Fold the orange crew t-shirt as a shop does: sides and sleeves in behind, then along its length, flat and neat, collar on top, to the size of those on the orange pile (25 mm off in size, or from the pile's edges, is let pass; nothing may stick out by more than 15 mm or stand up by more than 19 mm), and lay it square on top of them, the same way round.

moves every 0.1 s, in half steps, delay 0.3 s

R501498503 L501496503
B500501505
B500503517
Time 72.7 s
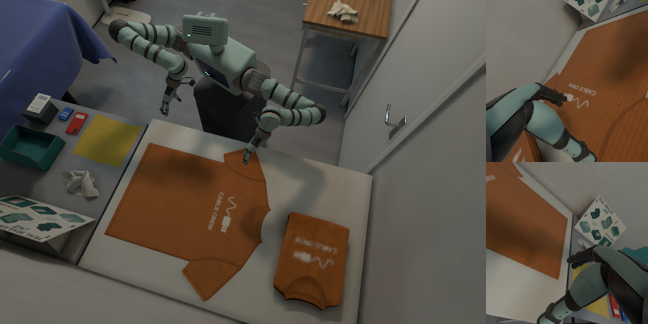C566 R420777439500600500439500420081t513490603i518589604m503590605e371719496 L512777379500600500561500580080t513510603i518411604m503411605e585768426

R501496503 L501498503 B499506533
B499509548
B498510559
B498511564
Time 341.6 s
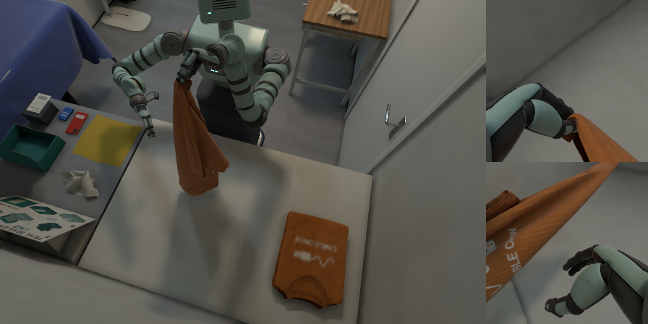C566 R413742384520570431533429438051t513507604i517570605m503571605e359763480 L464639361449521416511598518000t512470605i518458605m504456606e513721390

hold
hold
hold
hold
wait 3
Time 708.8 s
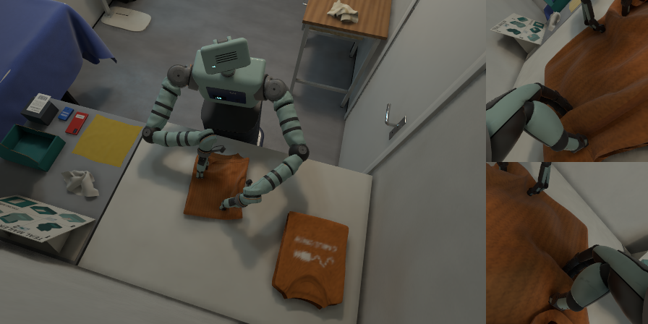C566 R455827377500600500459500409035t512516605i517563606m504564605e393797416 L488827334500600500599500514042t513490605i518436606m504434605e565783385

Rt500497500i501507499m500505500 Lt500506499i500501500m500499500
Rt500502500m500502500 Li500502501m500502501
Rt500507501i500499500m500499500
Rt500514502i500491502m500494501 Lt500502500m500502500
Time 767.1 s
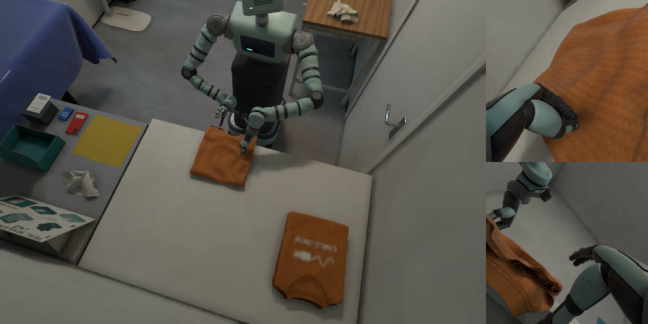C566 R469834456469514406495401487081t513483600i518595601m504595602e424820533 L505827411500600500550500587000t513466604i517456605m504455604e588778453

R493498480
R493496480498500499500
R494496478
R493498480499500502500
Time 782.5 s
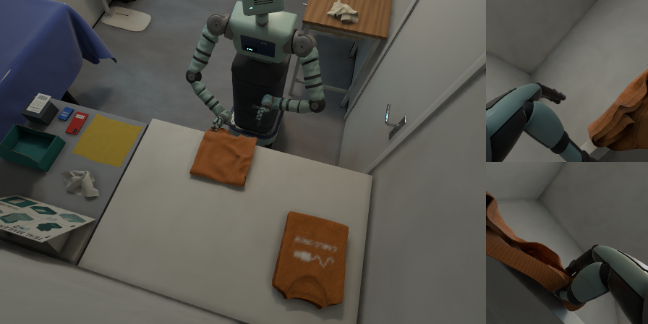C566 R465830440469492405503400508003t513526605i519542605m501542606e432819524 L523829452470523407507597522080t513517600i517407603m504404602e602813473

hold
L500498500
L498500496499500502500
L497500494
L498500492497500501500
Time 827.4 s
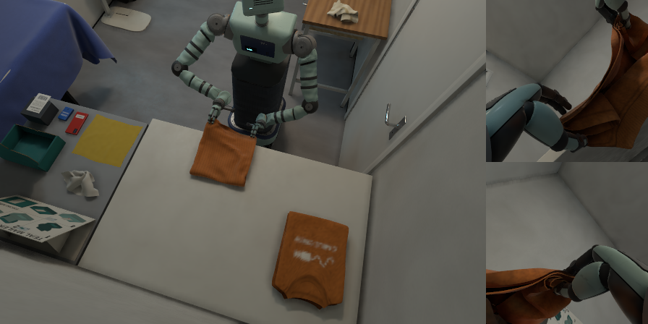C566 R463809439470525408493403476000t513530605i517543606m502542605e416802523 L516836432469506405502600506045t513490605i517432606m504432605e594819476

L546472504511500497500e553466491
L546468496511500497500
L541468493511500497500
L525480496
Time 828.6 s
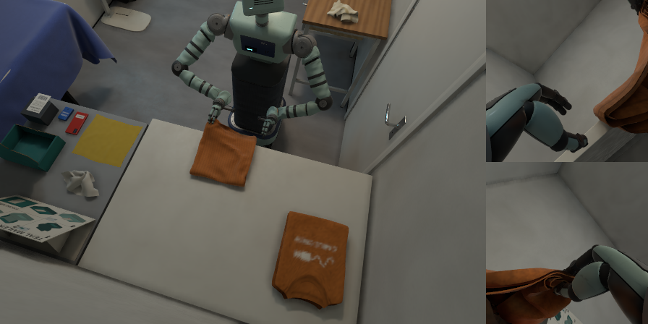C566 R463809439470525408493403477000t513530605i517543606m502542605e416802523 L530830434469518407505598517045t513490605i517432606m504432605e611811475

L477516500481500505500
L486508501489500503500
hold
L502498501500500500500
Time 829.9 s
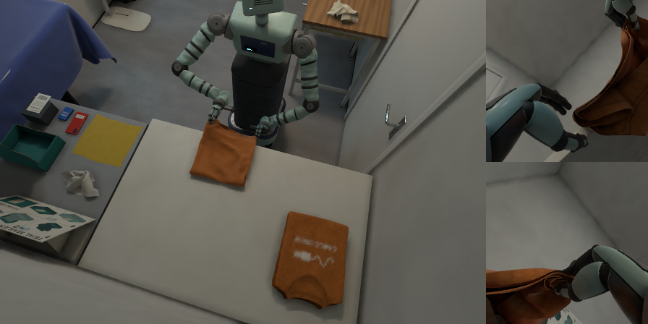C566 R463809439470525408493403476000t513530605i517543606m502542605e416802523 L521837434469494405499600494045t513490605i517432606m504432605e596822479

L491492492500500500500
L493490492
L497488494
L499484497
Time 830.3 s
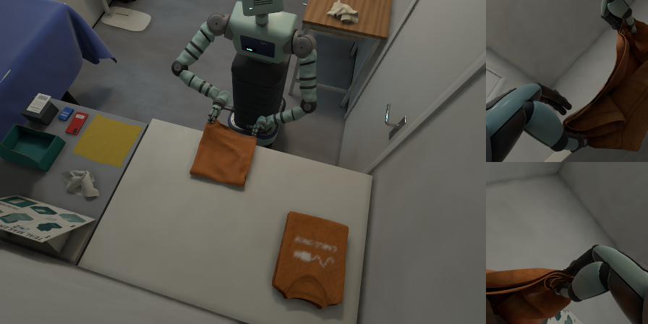C566 R463809439470525408493403477000t513530605i517543606m502542605e416802523 L517835433469494405498600494045t513490605i517432606m504432605e593822478

L500478500
L501474503503500499500
L502474504506500497500
L502474504508500498500
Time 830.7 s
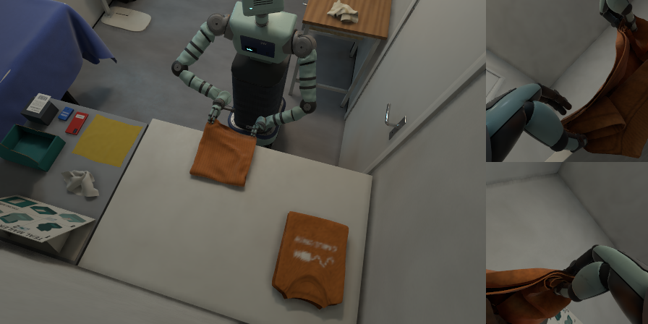C566 R463809439470525408493403477000t513530605i517543606m502542605e416802523 L516833431469494405498600494045t513490605i517432606m504432605e592821476

L501472503508500498500e508480486
L501472503508500498500e507480483
L501474503508500498500
L500478500508500498500
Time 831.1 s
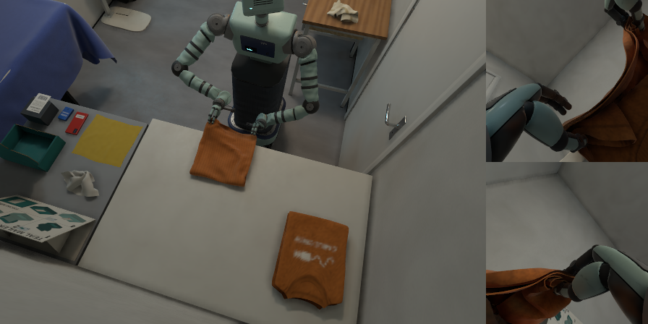C566 R463809439470525408493403477000t513530605i517543606m502542605e416802523 L516828432469499405499600499045t513490605i517432606m504432605e595818474

L500478500505500499500
hold
hold
hold
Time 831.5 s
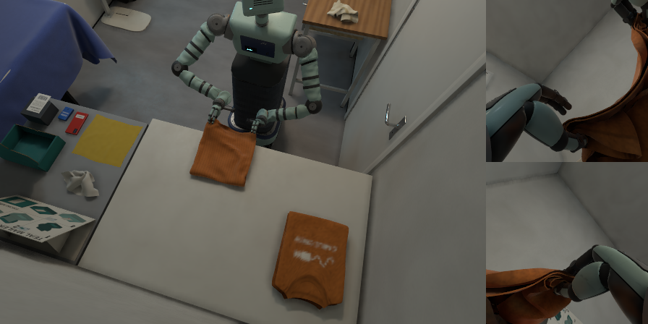C566 R463809439470525408493403476000t513530605i517543606m502542605e416802523 L516824432469505405501600505045t513490605i517432606m504432605e598814471

hold
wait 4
L500496500501500498500t500497500i500502500m500502500
L500496500504500498500t500494500i500505500m500505500
L500496500
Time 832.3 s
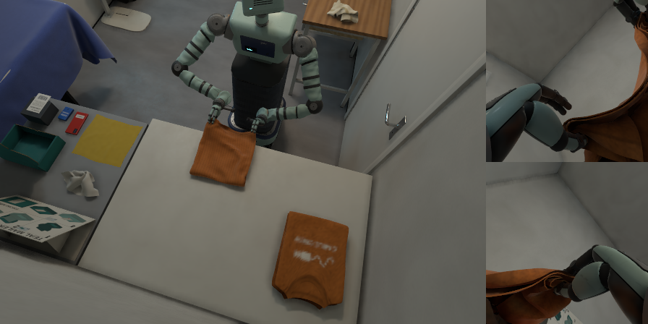C566 R463809439470525408493403477000t513530605i517543606m502542605e416802523 L516822432469507405502600507045t513490605i517432606m504432605e598813471

L500498500t500495500i500505500m500505500
L500500500t500496500i500506500m500505500
L499500502t500496500i500506500m500505500
L499500502t500496500i500506500m500505500
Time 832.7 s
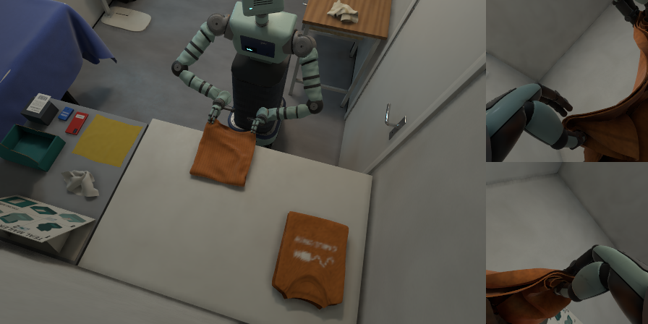C566 R463809439470525408493403477000t513530605i517543606m502542605e416802523 L516822431469509405503600508037t513485605i517436606m504436605e599812471

L502502501t500495500i500506500m500505500
Lt500495500i500506500m500505500
L500500500t500495500i500506500m500505500
Lt500495500i500506500m500505500
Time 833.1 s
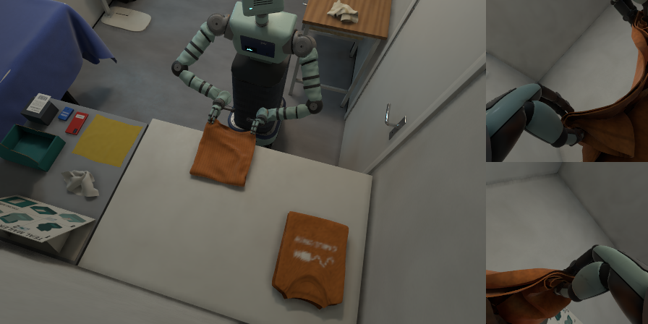C566 R463809439470525408493403476000t513530605i517543606m502542605e416802523 L515823431469509405503600508025t513481605i517443606m504442605e598813471

Lt499495500i500506500m500505500
Lt499495500i500507500m500505500
L500498500t500494500i500507500m500505500
Lt500494500i500507499m500505500
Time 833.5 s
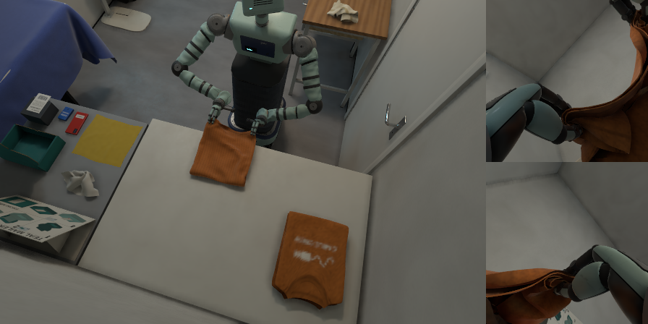C566 R463809439470525408493403476000t513530605i517543606m502542605e416802523 L515824431469509405503600508013t513475605i517450606m504448605e598813471

Lt500494500i500507498m500505500
Lt500492499m500506500
L500496500t500496499m500506499
Li500503499m500507499
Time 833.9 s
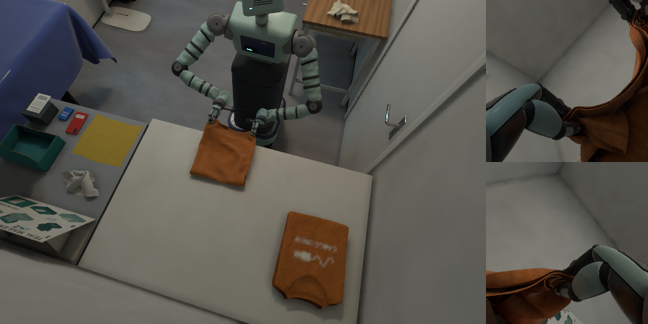C566 R463809439470525408493403476000t513530605i517543606m502542605e416802523 L515824430469509405503600508003t513471605i518456606m504454606e598813471

Lt501488497i499507498m500504498
Lt502478493i498512495m500506496
Lt503470487i498517491m501508494
L500498500t503469486i499519491
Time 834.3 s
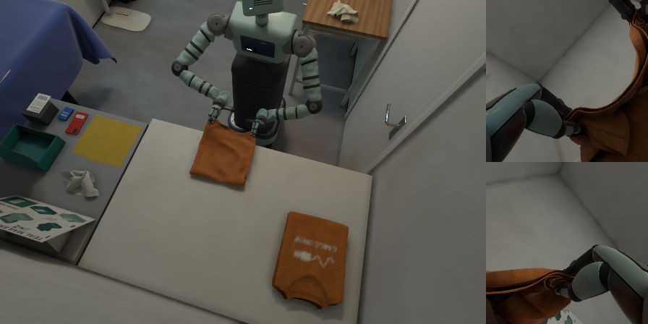C566 R463809439470525408493403476000t513530605i517543606m502542605e416802523 L515824430469509405503600508002t513472606i518458606m504458607e598813471

hold
hold
hold
hold
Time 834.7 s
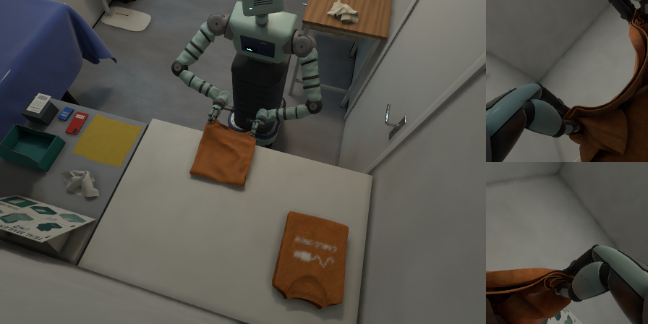C566 R463809439470525408493403477000t513530605i517543606m502542605e416802523 L515824430469509405503600508000t513469606i517457606m506456606e598813471

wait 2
R502494501503502499500 L505478496506500497500
R500490500505502499500 L508460491514500496500
R500486500505500499500 L509454489516500496500e521460480
R500486500506500497500 L508454491516500496500e518458480
R498484499506500497500 L504458489515500495500
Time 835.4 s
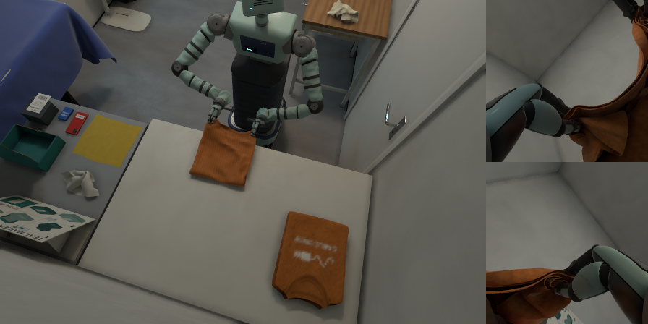C566 R463809439470525408492403476000t513530605i517543606m502542605e416802522 L515822429469511406504599510000t513470606i518457606m506456606e599812470

R499482497509500496500 L503460488515500495500
R499480495511500497500 L503462488515500495500
R499480495511500497500 L501460487515500495500
R499480497511500497500 L503460488515500495500
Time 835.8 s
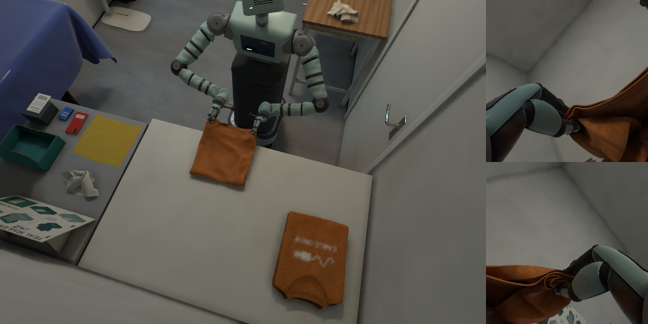C566 R463806439470532410490405470000t513530605i517543606m502542605e415800522 L517813426470526408508597524000t513470606i518457606m506456606e603803466

R499480497511500497500 L503460488515500495500e506464485
R499478495509500496500 L501462487516500496500e504462484
R499478495512500495500 L501462487516500496500e504466486
R498472492514500496500e495474488 L499460486514500496500e503466488
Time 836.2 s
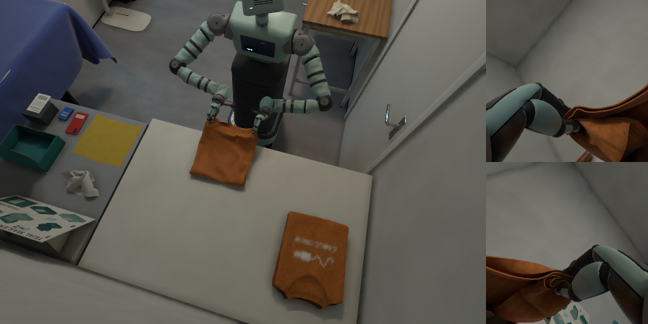C566 R462803437471539413488408463000t513530605i517543606m502542605e414797522 L517806423471536411512593534000t513470606i518457606m506456606e606797464

R496466486514500496500e496466486 L498460483515500495500
R496462484515500495500e498468487 L497458482515500495500
R495464485515500495500e499470486 L495460481515500495500
R495464485515500495500e499468486 L495460481516500496500
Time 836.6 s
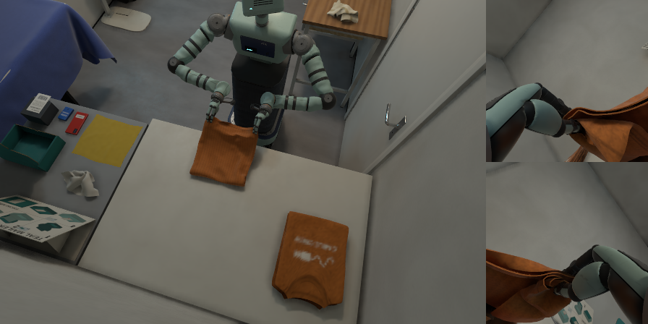C566 R462799435473548417485412454000t513530605i517543606m502542605e413793520 L517799420472547416515588545000t513470606i518457606m506456606e607789461

R496462484516500496500 L495460481516500496500
R496462484516500496500 L497460482515500495500
R495462485515500495500 L497460482515500495500
R494462483515500495500 L494462478515500495500
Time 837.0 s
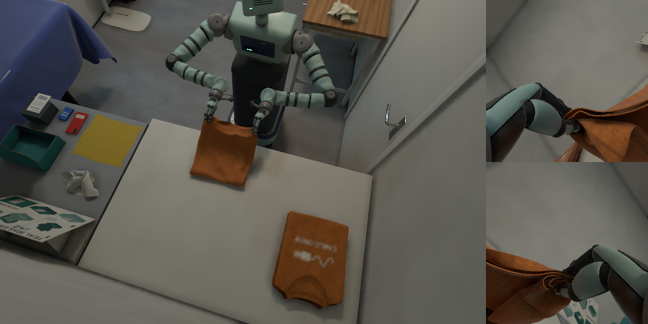C566 R461792431475558423482419445000t513530605i517543606m502542605e412786517 L516791415474558423518581555000t513470606i518457606m506457606e607781458

R492466477515500495500 L493466475514500496500
R492466477514500496500 L494466474514500496500
R492466477514500496500e506462485 L493466475515500495500
R492466477514500496500 L493466475515500495500
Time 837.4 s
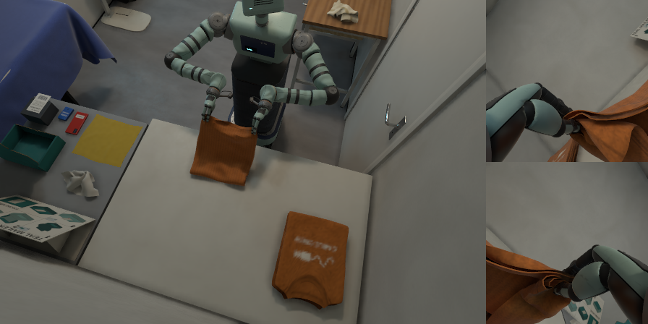C566 R460785427477568430479427435000t513530605i517542606m502542605e412779514 L515784411477568430522574564000t513470606i518458606m506457606e606773457

R491466476514500496500 L492466474514500496500
R491466476513500494500 L492466474514500496500e481468494
R492466477513500494500 L492468474514500496500e480468495
R492470477512500495500 L492470474511500497500
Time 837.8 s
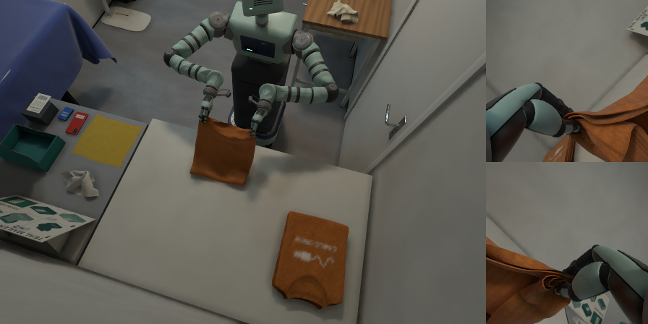C566 R458778421479577439476436427000t513529605i517542606m502542605e414772511 L513777404480577439524564573000t513470606i518458606m506457606e603766455

R492472477511500497500 L492474474509500496500
R491476476510500499500 L492478474509500496500
R492476474508500498500 L490478473509500496500
R493476475509500496500 L490478473508500498500
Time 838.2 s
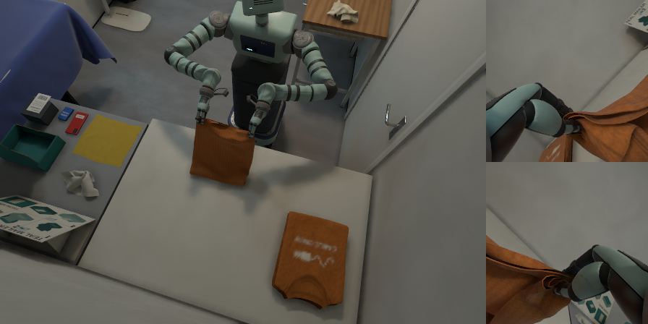C566 R456772415483583447474445421000t513530605i517542605m502542605e416765508 L511771398482583447526556579000t513470606i518458606m506457606e599760454

R491476479508500498500 L493478475508500498500
R495484488504500498500 L496484486
hold
R500496504
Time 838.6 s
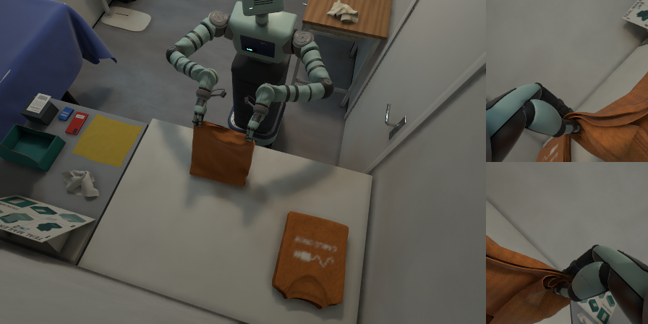C566 R454767409485588454472452417000t513530605i517542605m502542605e420761505 L509767391484587453527549583000t513470606i518458606m506457606e593756453

R500496504
hold
hold
hold
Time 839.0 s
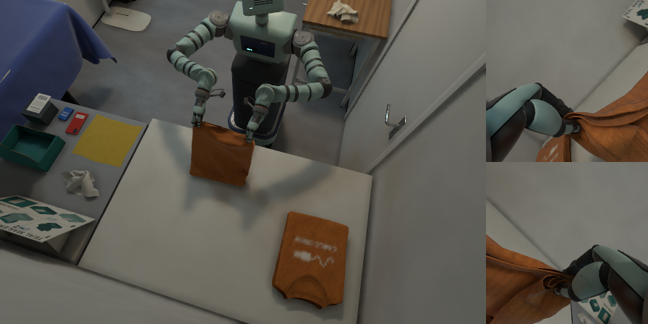C566 R453766408485588455472453416000t513530605i517542605m502542605e421759504 L509766390485588454528548583000t513470606i518458606m506457606e592755453

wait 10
B501500500
B507500500
B519500500
B531500500
L496506491503500499500 B540500500
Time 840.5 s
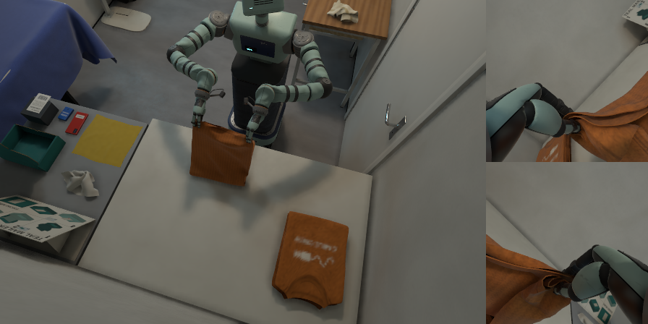C566 R453766408485588455472452417000t513530605i517542605m502542605e421760504 L509766390485588454528548583000t513470606i518458606m506457606e592755453

B547500500
B550500500
B549500499
B546500499
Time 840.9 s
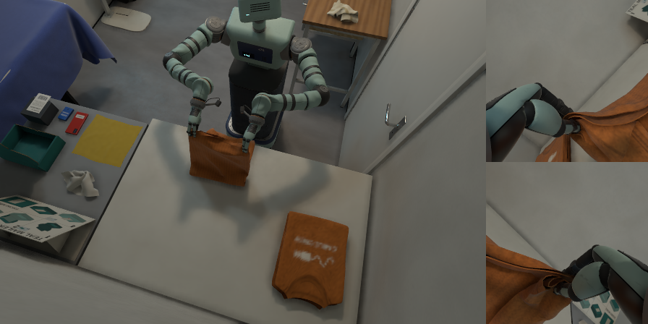C566 R448767393485588455472453416000t513530605i517542605m502542605e418760492 L504766375485588455528548583000t513470606i518458606m506457606e587756441

B540500500
L501494505 B530500500
B518500500
hold
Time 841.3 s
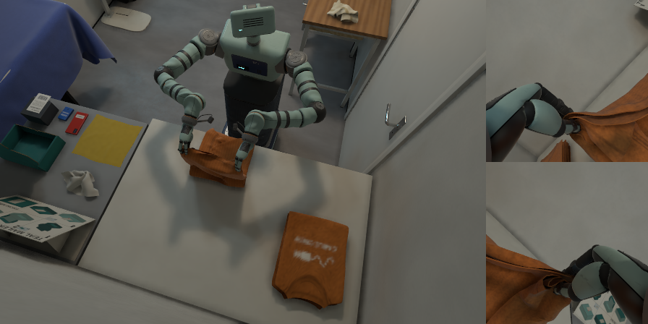C566 R442766376485588455472453417000t513530605i517542605m502542605e411759472 L498766357485588455528548583000t513470606i518458606m506457606e581755421

hold
hold
hold
hold
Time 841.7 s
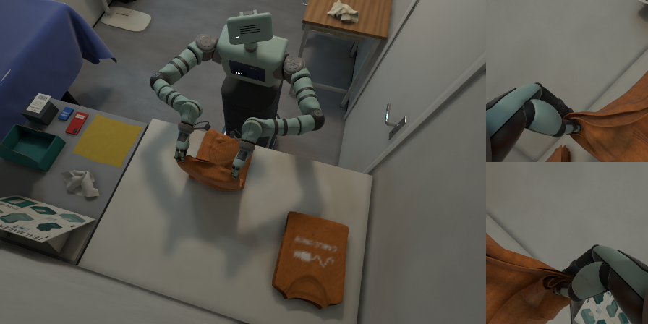C566 R440766367485588455472453417000t513530605i517542605m502542605e407759464 L495766349485588455528548583000t513470606i518458606m506457606e578755412

hold
hold
hold
hold
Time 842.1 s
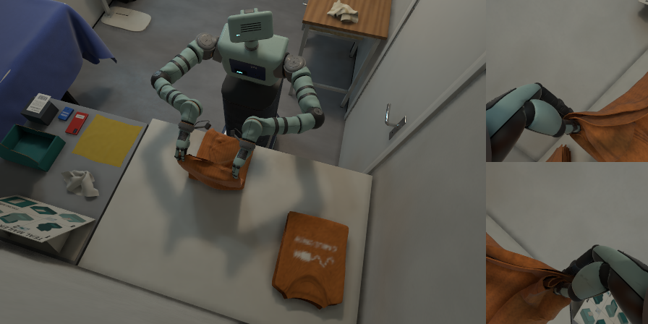C566 R440767367485588455472453417000t513530605i517542605m502542605e408760464 L495766349485588455528548583000t513470606i518458606m506457606e578755412

hold
hold
hold
hold
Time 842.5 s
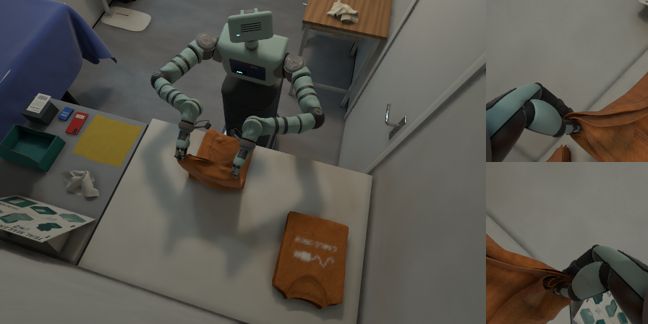C566 R440766368485588455472452417000t513530605i517542605m502542605e408759464 L495766350485588455528548583000t513470606i518458606m506457606e578755412

hold
hold
hold
hold
R496498491 L496498491
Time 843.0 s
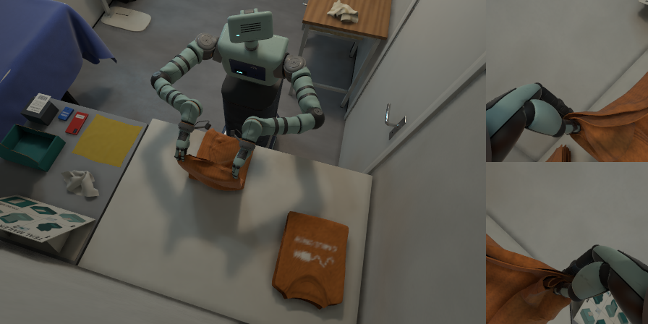C566 R440766368485588455472452417000t513530605i517542605m502542605e408760464 L495766349485588455528548583000t513470606i518458606m506457606e578755412

R491500479503500499500 L494500478503500499500
R489500475 L493502473
R491500476 L492502474501500498500
R490500478500500500500 L492500477501500498500
R490500478502500501500 L493500475
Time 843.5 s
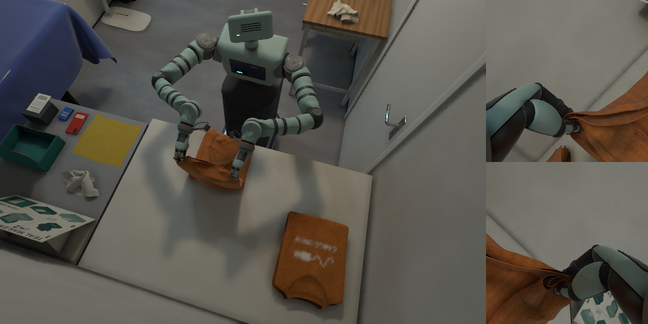C566 R439766366485588455472453416000t513530605i517542605m502542605e409759463 L495766348485588455528547584000t513470606i518458606m506457606e576756412

R491504479 L494504478500500500500
R492508482500500500500 L495508481
R494510483501500498500 L495510481502500501500
R492510482 L495512481
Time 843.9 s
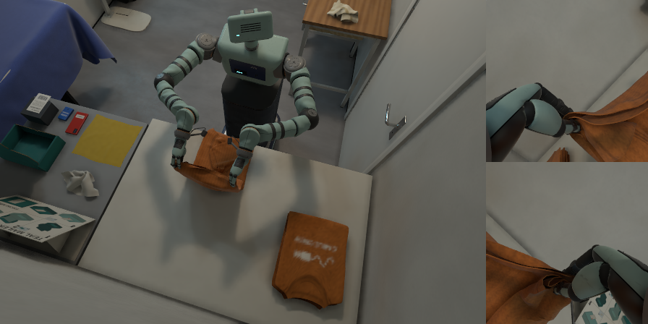C566 R436768359485589457472455415000t513530605i517542605m502542605e413759460 L492767340486589457528545584000t513470606i518458606m506457606e571756411

R494510483 L494510483501500498500
R494510483500500500500 L496510484
R494510483 L494510483
R495510485500500500500 L494510483
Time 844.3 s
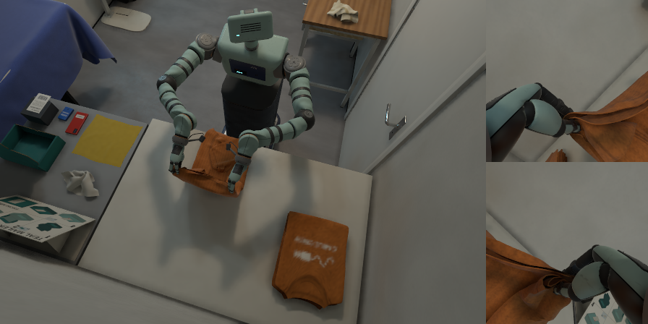C566 R434770354486590458472456415000t513530605i517542605m502542605e416760458 L491770335485590458528544585000t513470606i518458606m506457606e567757411

R494512490 L497512489
R499512495 L499512495500500500500
R498512499 L499512497
R498512499 L500512500
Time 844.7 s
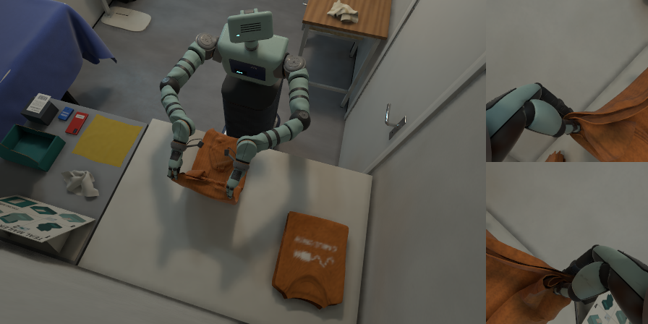C566 R433774350486590459471456415000t513530605i517542605m502542605e419761456 L490774331486590459529544585000t513470606i518458606m506457606e563758411

hold
R501500503
L500496504
hold
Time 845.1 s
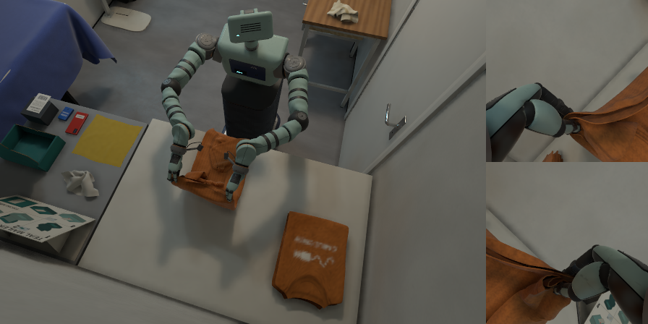C566 R432777348486590459472456415000t513530605i517542605m502542605e420762456 L489777329486590459529543585000t513470606i518458606m506457606e562760411

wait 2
R500496504
R500494507
hold
R500496504
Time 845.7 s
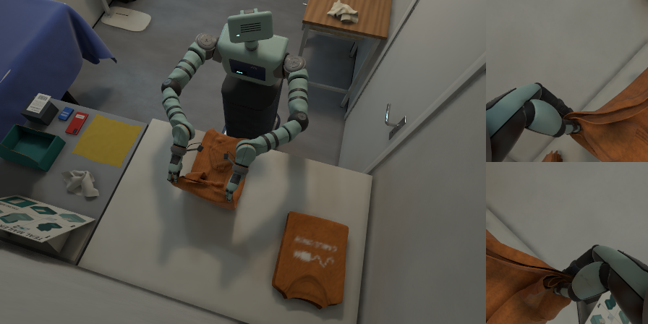C566 R432778348486590459472456415000t513530605i517542605m502542605e420762456 L489778329486590459529544585000t513470606i518458606m506457606e562760411

hold
hold
hold
hold
hold
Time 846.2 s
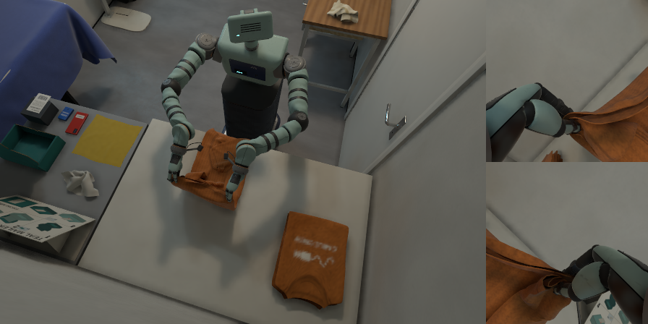C566 R432777348486590459472456415000t513530605i517542605m502542605e420762456 L489777329486590459529544585000t513470606i518458606m506457606e562760411

B504500500
B514500500
B526500500
B537500500
B543500500
B545501501
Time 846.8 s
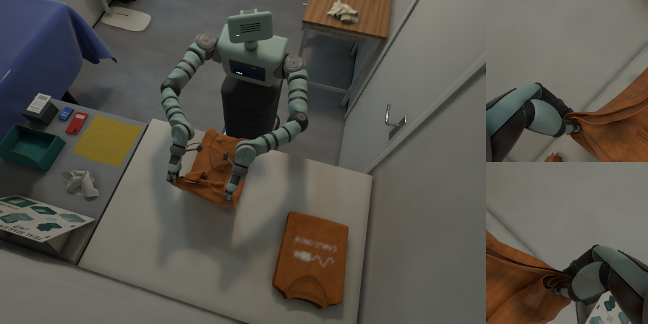C566 R431776346486590458472456415000t513530605i517542605m502542605e419762453 L488776327486590458529544585000t513470606i518458606m506457606e561760408

R502492508500500500500 B542501501
L506488510 B534500500
B523500500
B511500500
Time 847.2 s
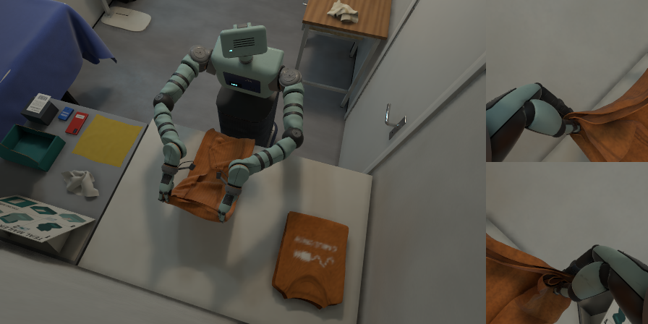C566 R425778325486590459472457414000t513530605i517542605m502542605e414763436 L482778306487590459529543586000t513470606i518458606m506457606e555760391

hold
R502492508
hold
hold
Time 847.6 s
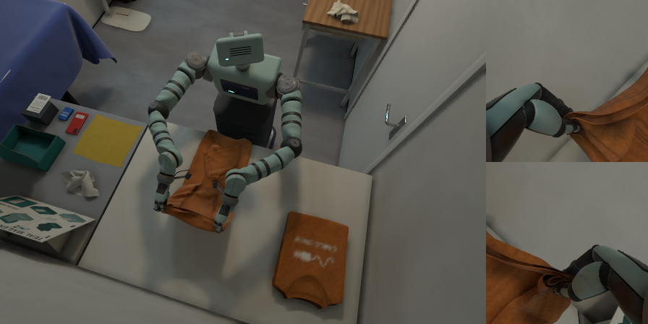C566 R423778318486590459472457414000t513530605i517542605m502542605e410762426 L480778299486590459529543585000t513470606i518458606m506457606e553760381

hold
hold
hold
hold
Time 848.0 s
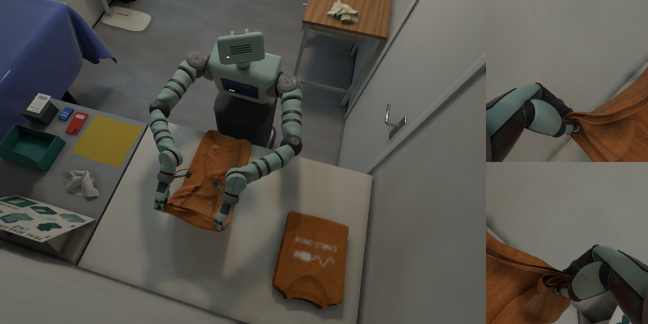C566 R423777318486590459472457414000t513530605i517542605m502542605e411762426 L480778299486590459529543585000t513470606i518458606m506457606e552760381

hold
hold
hold
hold
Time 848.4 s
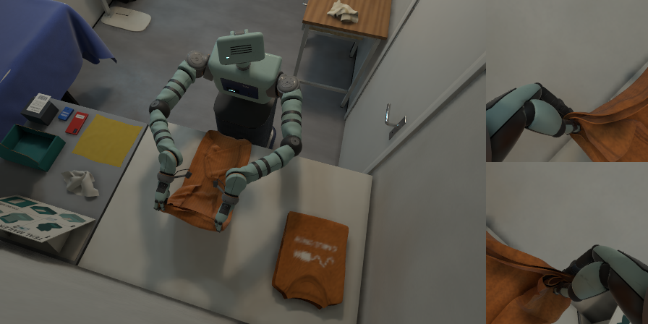C566 R423777319486590459472457415000t513530605i517542605m502542605e411762426 L480777299486590459529544585000t513470606i518458606m506457606e553760381

hold
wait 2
R502484513 L502484513503500499500
R504472521503500499500 L504472521
R506466526505500499500 L507466525503500499500
